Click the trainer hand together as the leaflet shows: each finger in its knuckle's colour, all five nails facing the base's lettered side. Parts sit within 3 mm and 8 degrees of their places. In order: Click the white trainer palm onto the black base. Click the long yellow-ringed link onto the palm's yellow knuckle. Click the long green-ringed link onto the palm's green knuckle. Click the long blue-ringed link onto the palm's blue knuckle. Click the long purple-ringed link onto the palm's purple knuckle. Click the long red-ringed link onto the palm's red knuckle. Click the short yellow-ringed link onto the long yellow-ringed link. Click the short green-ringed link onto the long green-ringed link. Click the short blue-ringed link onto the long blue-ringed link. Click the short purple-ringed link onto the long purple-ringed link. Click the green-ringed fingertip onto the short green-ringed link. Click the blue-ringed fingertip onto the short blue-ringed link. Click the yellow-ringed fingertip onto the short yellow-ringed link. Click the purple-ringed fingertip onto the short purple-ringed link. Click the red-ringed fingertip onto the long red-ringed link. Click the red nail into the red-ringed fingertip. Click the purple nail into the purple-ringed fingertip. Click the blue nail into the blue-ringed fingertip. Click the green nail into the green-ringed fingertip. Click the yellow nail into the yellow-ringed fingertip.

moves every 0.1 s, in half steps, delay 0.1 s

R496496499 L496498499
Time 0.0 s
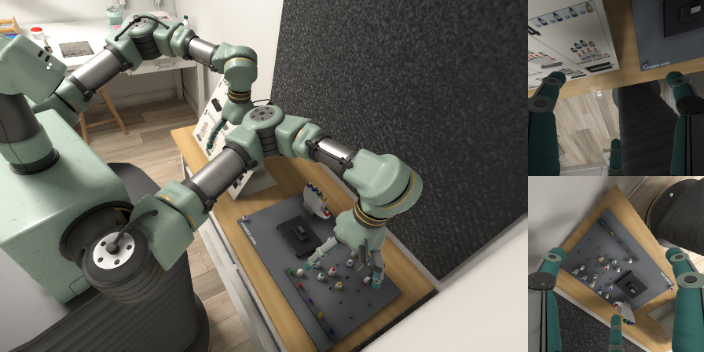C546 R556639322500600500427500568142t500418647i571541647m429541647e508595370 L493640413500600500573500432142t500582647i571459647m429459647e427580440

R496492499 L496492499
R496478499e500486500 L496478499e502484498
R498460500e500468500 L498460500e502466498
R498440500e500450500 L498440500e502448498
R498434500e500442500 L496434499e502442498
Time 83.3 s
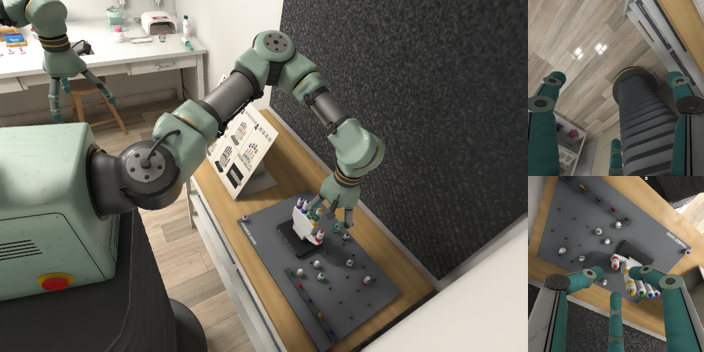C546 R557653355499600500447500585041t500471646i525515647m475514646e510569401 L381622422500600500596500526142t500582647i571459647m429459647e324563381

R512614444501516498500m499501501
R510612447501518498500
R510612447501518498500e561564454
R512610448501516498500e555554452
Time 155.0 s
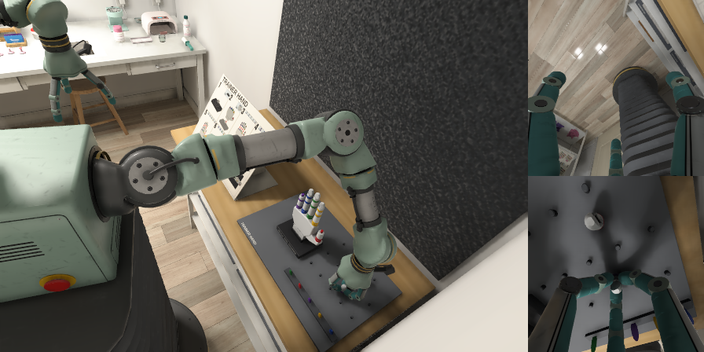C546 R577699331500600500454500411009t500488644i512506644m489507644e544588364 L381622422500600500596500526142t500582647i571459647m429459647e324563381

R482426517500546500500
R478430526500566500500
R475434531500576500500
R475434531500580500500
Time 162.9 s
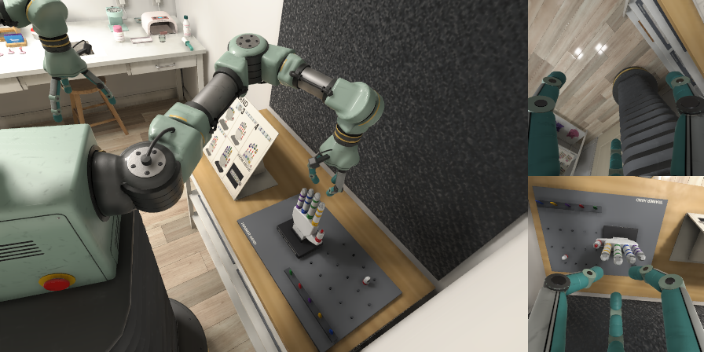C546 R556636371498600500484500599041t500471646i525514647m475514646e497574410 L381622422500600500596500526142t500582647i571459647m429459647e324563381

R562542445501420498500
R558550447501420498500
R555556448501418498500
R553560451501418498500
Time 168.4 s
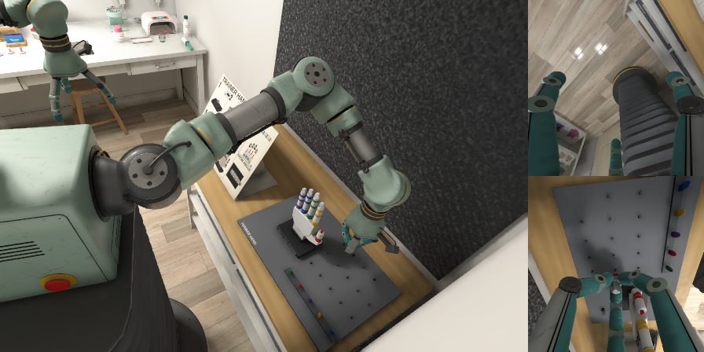C546 R575667349500600500401500512009t500488644i511506645m488507645e528573386 L381622422500600500596500526142t500582647i571459647m429459647e324563381

R427462539502576501500
R426480538501572503500
R436508533501560503500
R452524524499542502500
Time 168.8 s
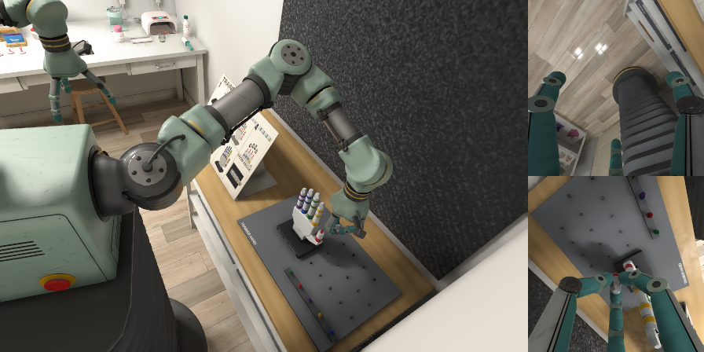C546 R564660355501600500415501553009t500488644i511506645m488507645e516571397 L381622422500600500596500526142t500582647i571459647m429459647e324563381

R472526510500522500500
Rt500524485i468483473m532480473
R497502498502502501500t500520489i472486479m527483479
Rt500520488
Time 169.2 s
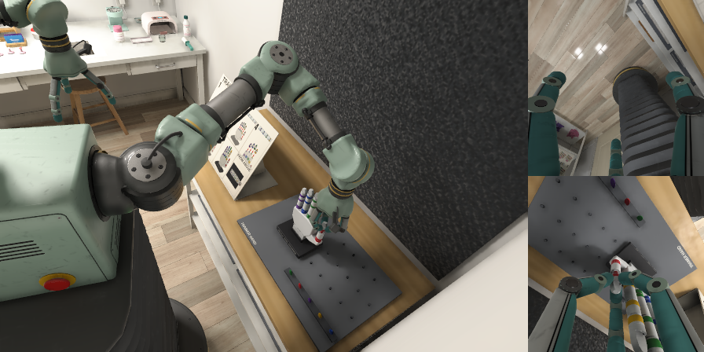C546 R558664359500600499427501568009t500488644i511506645m488507645e512574401 L381622422500600500596500526142t500582647i571459647m429459647e324563381

hold
hold
R498498499
R498502496
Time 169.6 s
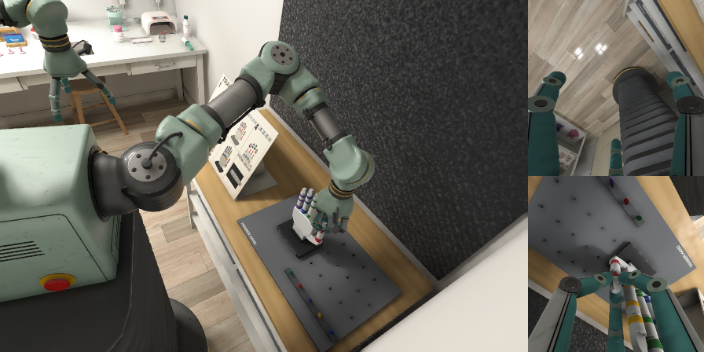C546 R558664359499600500427500568010t500487645i511506645m488506645e512574401 L381622422500600500596500526142t500582647i571459647m429459647e324563381

R498504496499500497500
R499504497
R498506499
R498508499500500500500
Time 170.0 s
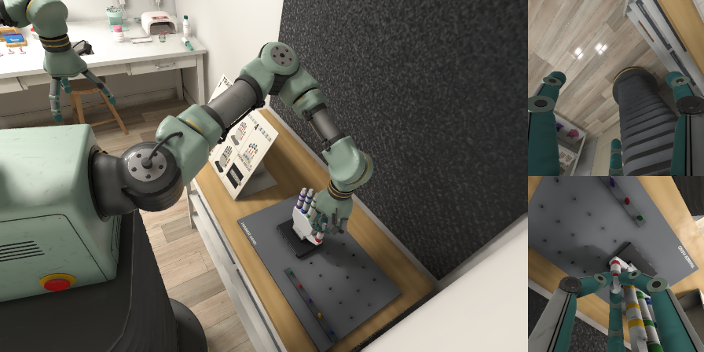C546 R558665359500600500427501568010t500487645i511506645m488506645e512575401 L381622422500600500596500526142t500582647i571459647m429459647e324563381

R498510499
R499512497t500523486i471485477m530483476
R499514497t500526483i468483472m533481471
R498518496t500528480i465481468m535480467
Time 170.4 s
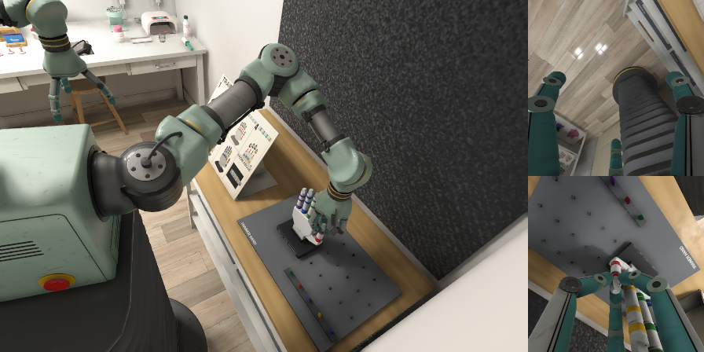C546 R558666359501600499427501568010t500487645i510506645m488506645e512576401 L381622422500600500596500526142t500582647i571459647m429459647e324563381

R497520498t500529479i464480466m537479465
R497522498
R498522499m536479465
R499498497500500500500i464479465m536479466
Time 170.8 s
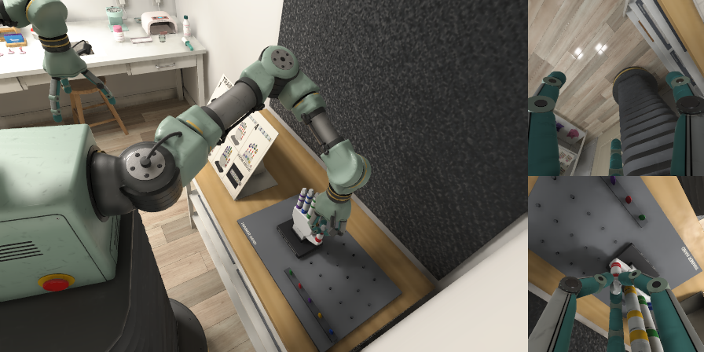C546 R558668359501600499427501568009t500488644i510506645m489507645e513577401 L381622422500600500596500526142t500582647i571459647m429459647e324563381

hold
R498498499
hold
hold
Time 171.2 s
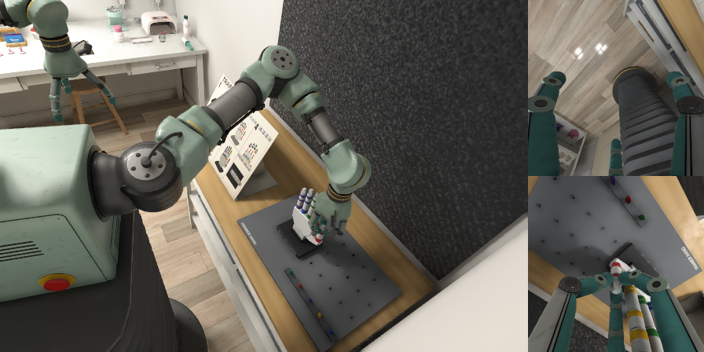C546 R558668359501600499427501568009t500488644i511506645m489507645e513577401 L381622422500600500596500526142t500582647i571459647m429459647e324563381

hold
R497498498502500501500t500523486i470483476m529483477
Rt500508496i489494494m511494494
R498496499t500499500i501500500m500501500
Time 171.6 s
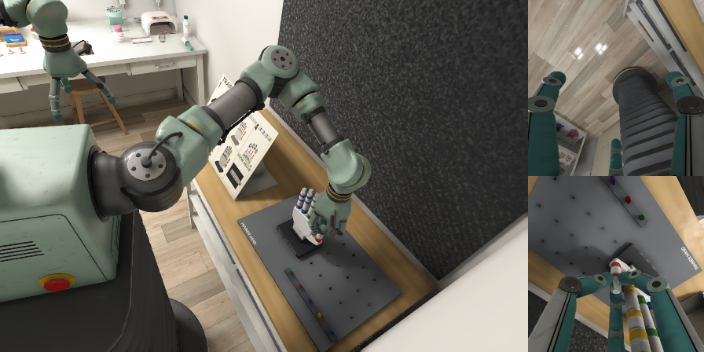C546 R558668359501600500427501568009t500487645i511506645m488507645e512577402 L381622422500600500596500526142t500582647i571459647m429459647e324563381

Rt500498500i502501500m499501500
R498496499t500498500i502501500m498501500
R499494497t500497500i503502500m497502500
Rt500497499
hold
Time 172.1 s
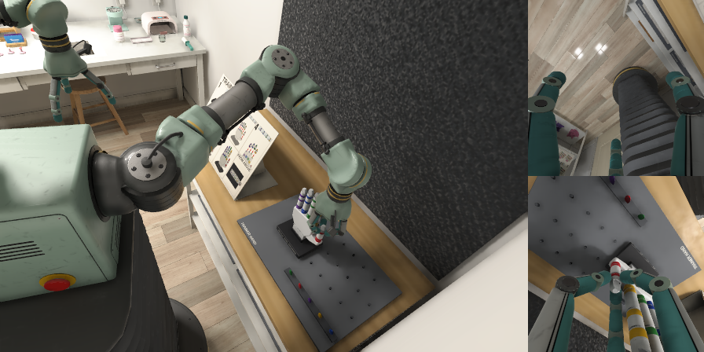C546 R558667359500600500427500568016t500483645i514507646m486508645e513576401 L381622422500600500596500526142t500582647i571459647m429459647e324563381

Rt500498500i503502500m498501500
Rt500498502i503502501m497502501
Rt500497502i503502501
R497498498i502502501
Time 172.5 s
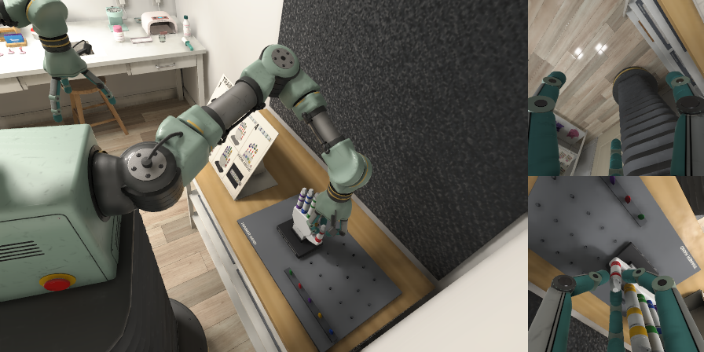C546 R558667359500600500427500568023t500480645i517509646m483510646e513576401 L381622422500600500596500526142t500582647i571459647m429459647e324563381

R497484498t500501500i498499499m502499500
R497458498t500507497i490495495m509495496
R499422497t500503499i495497498m504498498
R498394496t500508497i489494495m511494495
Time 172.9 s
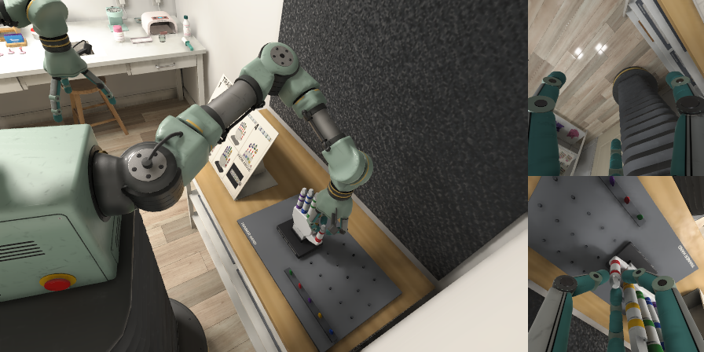C546 R558664359500600500427500568017t500482645i513508644m486508645e512575401 L381622422500600500596500526142t500582647i571459647m429459647e324563381

R493384486500496500500t500497502i505503503m496502503
R484388466500488500500m495503503
R475428446500470500500
R470488433500450500500
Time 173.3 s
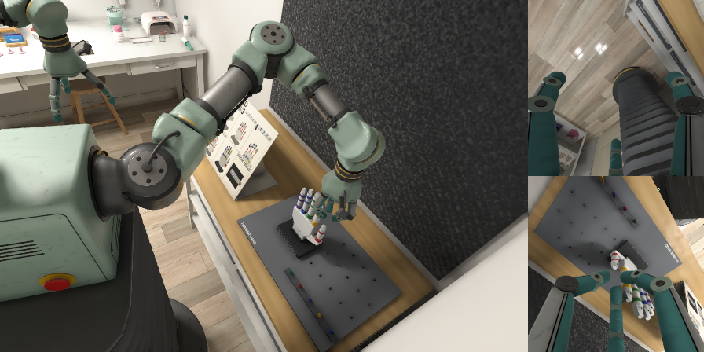C546 R556646356501600500424501565019t500481646i515509646m485509646e508564401 L381622422500600500596500526142t500582647i571459647m429459647e324563381

R469548430501434503500
R472586437499428502500
R475600446499424502500
R476604452500424500500
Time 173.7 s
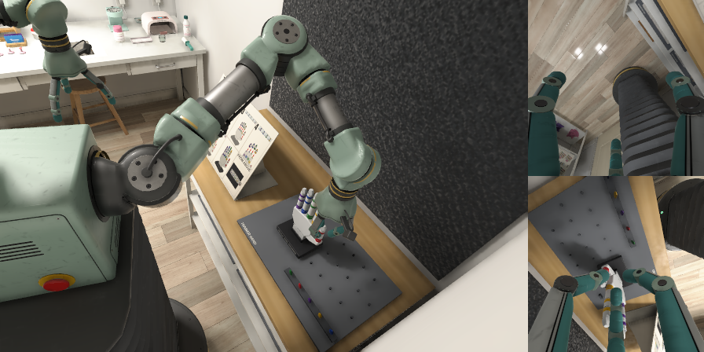C546 R552653346500600500406500534023t500480646i517510647m483510646e513559394 L381622422500600500596500526142t500582647i571459647m429459647e324563381

R476604452500424500500
R476604452500424500500
R476604452500424500500
R476604452500424500500
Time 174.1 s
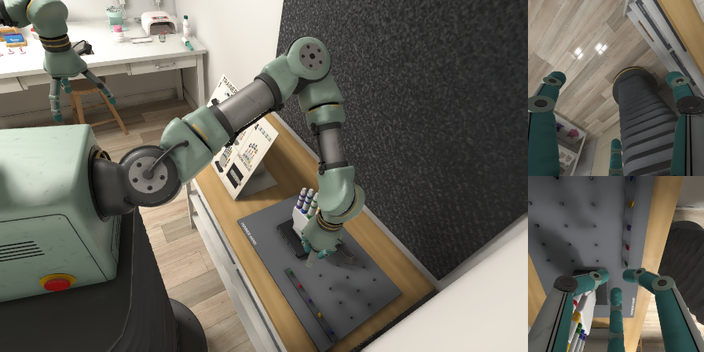C546 R548671338499600500400499491023t500480646i517510647m483510646e525565386 L381622422500600500596500526142t500582647i571459647m429459647e324563381

R478596457500430500500
R482584465501442498500
R487560475499458497500
hold
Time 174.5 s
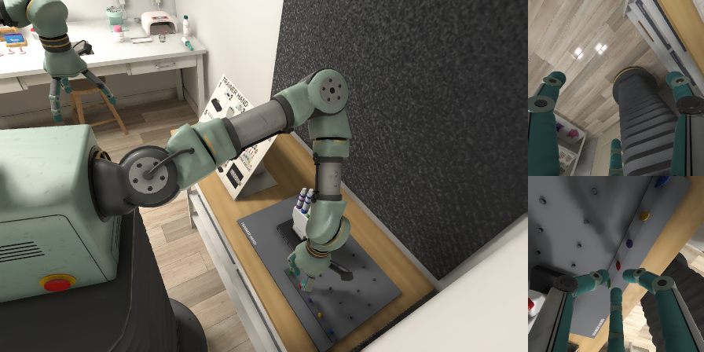C546 R545687331499600500411499454023t500480646i517510647m483510646e535575377 L381622422500600500596500526142t500582647i571459647m429459647e324563381

R495510492
R498498496500498500500
hold
hold
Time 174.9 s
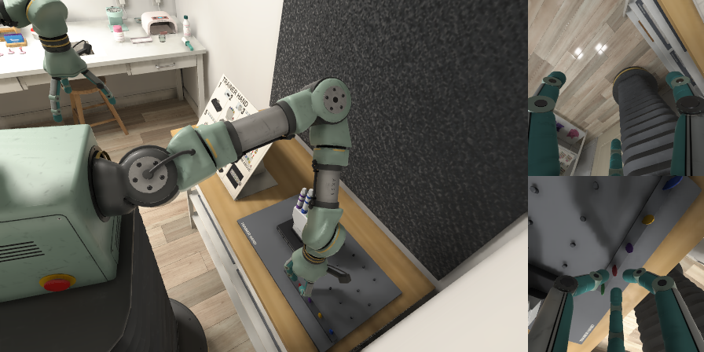C546 R544690330500600500415500448023t500480646i517510647m483510646e537578375 L381622422500600500596500526142t500582647i571459647m429459647e324563381

R499498497
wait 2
R497508498t500505500i496498500m504497500
R497518498503500499500
R497526498t500505500i496497500m504497500
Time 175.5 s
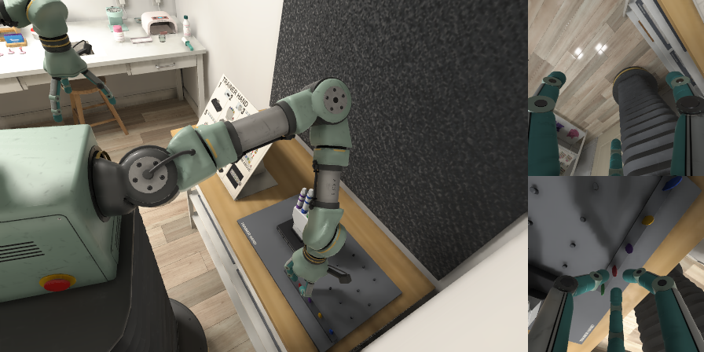C546 R544691330500600500415500448022t500481646i517510647m483510647e537578375 L381622422500600500596500526142t500582647i571459647m429459647e324563381

R499526497t500505500i496497500m505497500
R499516497t500505500i496497500
R499508497t500505500i495498500m505498500
Rt500505500i495498500m505497500
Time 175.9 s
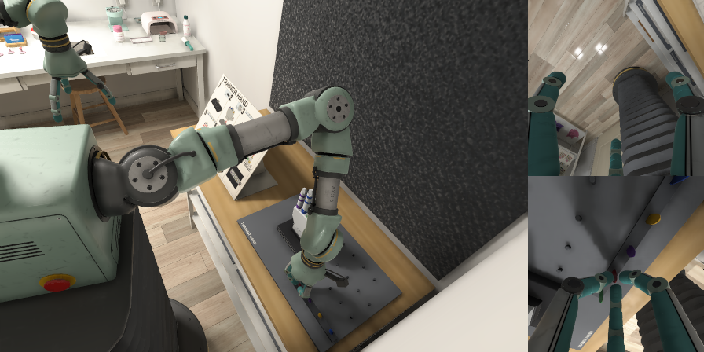C546 R544695330500600501415500448009t500488647i512506647m489506647e539581372 L381622422500600500596500526142t500582647i571459647m429459647e324563381

Rt500505500i495497500m505497500
Rt500501500i495497500m503498500
Rt500503498i495497497m505497497
Rt500508495i489494492m511494492
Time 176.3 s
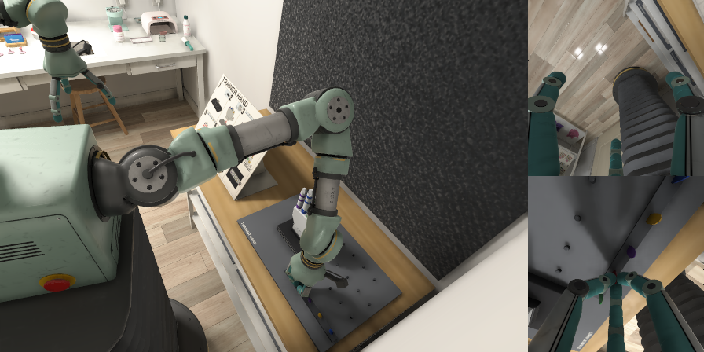C546 R544695330500600501415500448002t500491647i508505648m492505648e539581372 L381622422500600500596500526142t500582647i571459647m429459647e324563381

Rt500513492i484491488m516491488
Rm516491489
Ri486491490
Rm514490490
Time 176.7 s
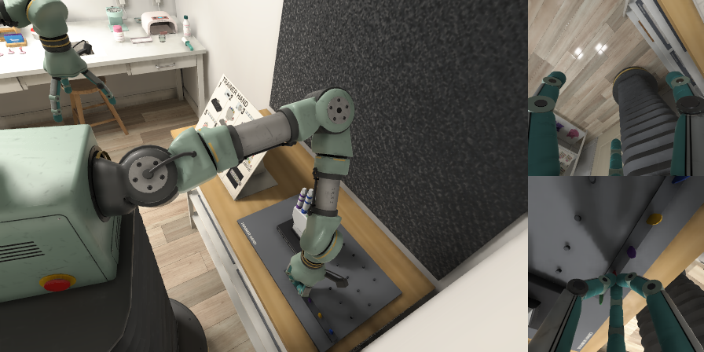C546 R544696330500600501415500448000t500492646i506504646m494504646e539581372 L381622422500600500596500526142t500582647i571459647m429459647e324563381

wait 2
R498470499e490478512
R501442503e479462522
R508410517e460436543
R513394535500500500500e445424552
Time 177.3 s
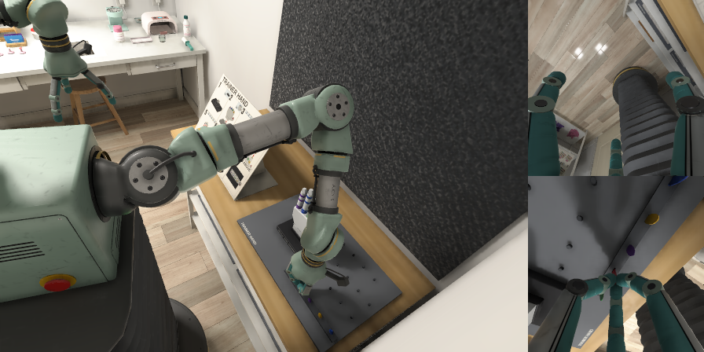C546 R544692330500600501415500448000t500492646i506504646m494504646e538579374 L381622422500600500596500526142t500582647i571459647m429459647e324563381

R519386548
R521384556
R523386557
R524386558t500512493i487490490m514490490
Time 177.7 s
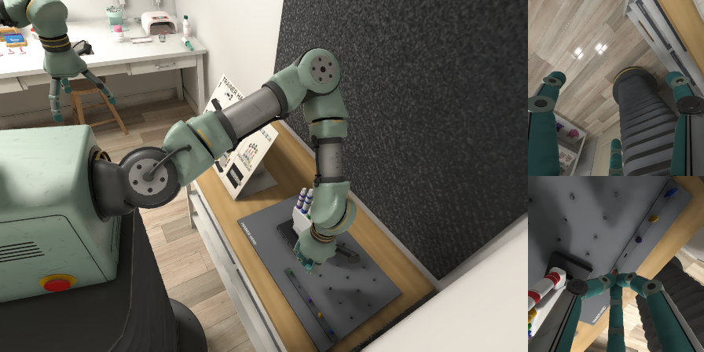C546 R547674338500600500415500448000t500492646i506504646m494504646e528566382 L381622422500600500596500526142t500582647i571459647m429459647e324563381

R527396565
R530410572
R528446571
R525478561
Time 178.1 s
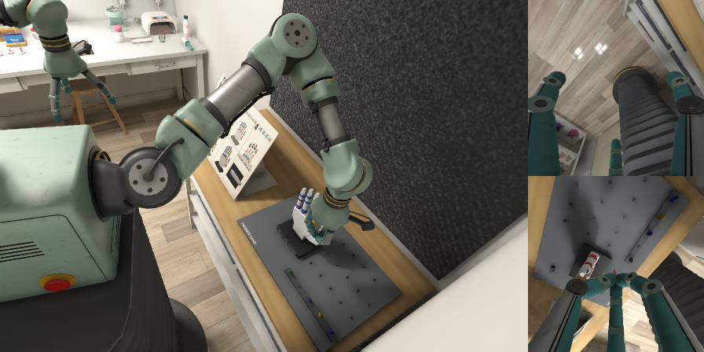C546 R552657349500600500415500448000t500492646i506504646m494504646e515556390 L381622422500600500596500526142t500582647i571459647m429459647e324563381

R516500541
hold
hold
hold
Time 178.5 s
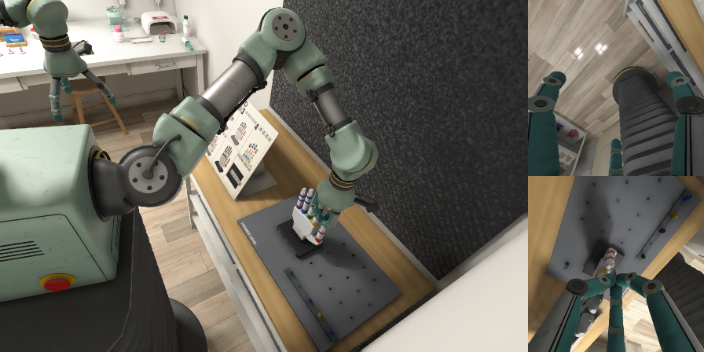C546 R555654357500600500415500448000t500492646i506504646m494504646e511556394 L381622423500600500596500526142t500582647i571459647m429459647e324563381

hold
hold
R499498497m513489490
R501502498
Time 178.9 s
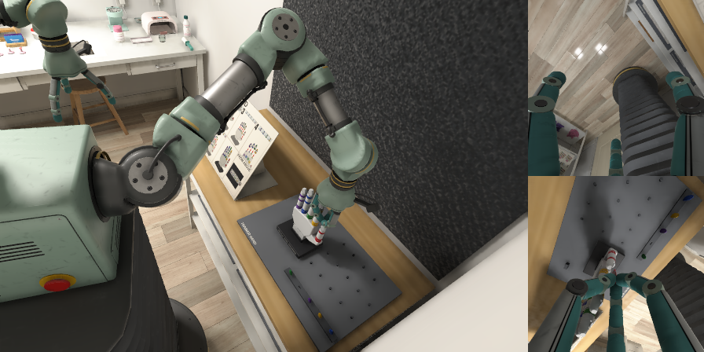C546 R555654357500600500415500448000t500492646i506504646m494504646e511556394 L381622422500600500596500526142t500582647i571459647m429459647e324563381

R502504497
R502508497
R501508498t500513493i488490491
R503510499
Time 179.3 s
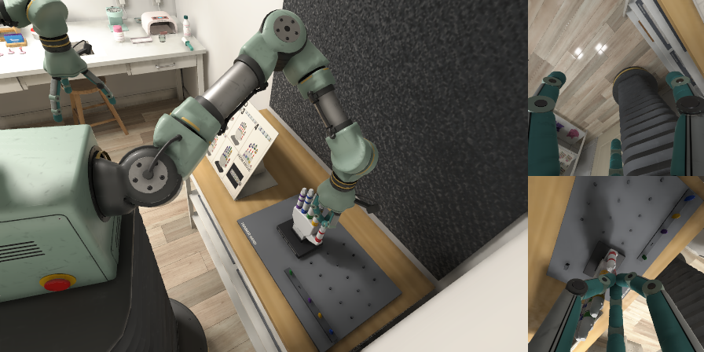C546 R556656357500600500415500448000t500492646i506504646m494504646e512557394 L381622422500600500596500526142t500582647i571459647m429459647e324563381

R502510501
R504510500
R503510499
R503510499
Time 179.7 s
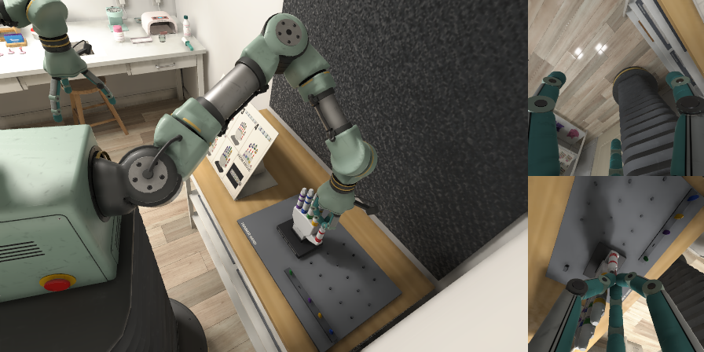C546 R557658358500600500415500448000t500492646i506504646m494504646e513558394 L381622422500600500596500526142t500582647i571459647m429459647e324563381

R501510498
R499510497
R499510497
hold
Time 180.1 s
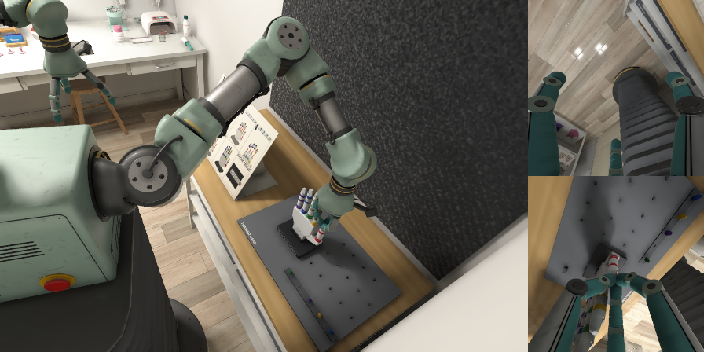C546 R557660358500600500415500448000t500492646i506504646m494503646e514560394 L381622422500600500596500526142t500582647i571459647m429459647e324563381

hold
R499498497i488489491m512489491
R499498497
hold
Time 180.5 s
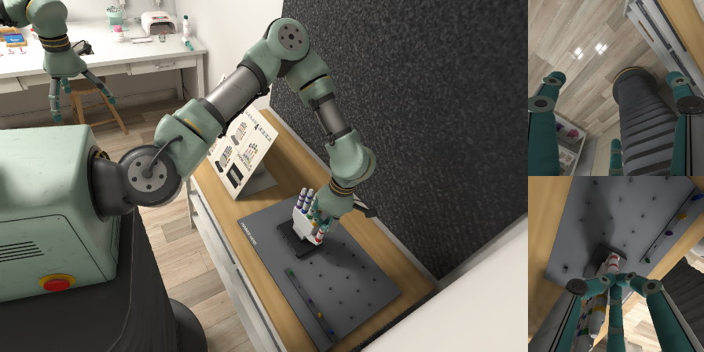C546 R557661358500600500415500448000t500492646i506503646m494503646e514560394 L381622422500600500596500526142t500582647i571459647m429459647e324563381

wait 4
R498502499
R498508499
R498512499
R498516499t500514492i489489492
R500520500
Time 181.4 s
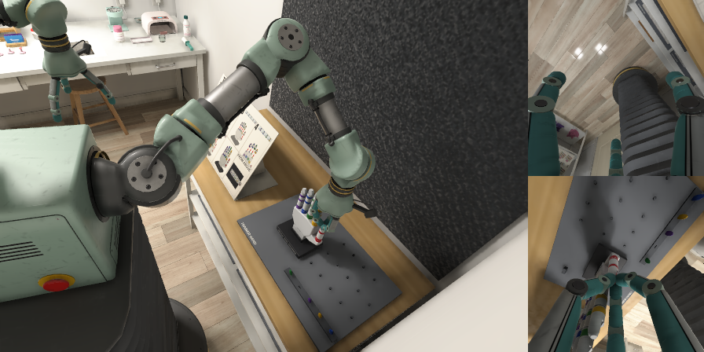C546 R557661358500600500415500448000t500492646i506503646m494503646e514560394 L381622422500600500596500526142t500582647i571459647m429459647e324563381

R501524498t500513493i485492490m515492490
R501528498
R499498497
hold
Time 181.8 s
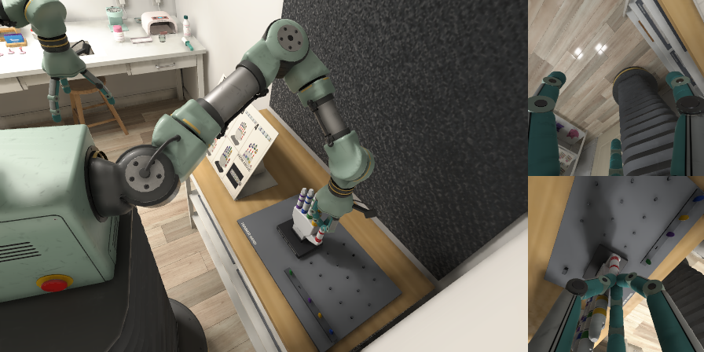C546 R557661358501600501415501448000t500493645i506505645m494505645e515561394 L381622422500600500596500526142t500582647i571459647m429459647e324563381

hold
hold
hold
hold
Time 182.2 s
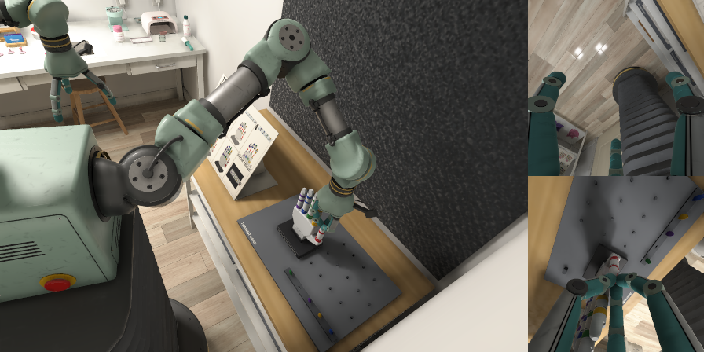C546 R557661358500600500415500448000t500492646i506505645m494504645e514560394 L381622422500600500596500526142t500582647i571459647m429459647e324563381

Rt500507497i492495495m508495495
R498498496t500501500i499500500m501500500
R498496496t500499500i501501500m499501500
Rt500497500i502501500m498501500
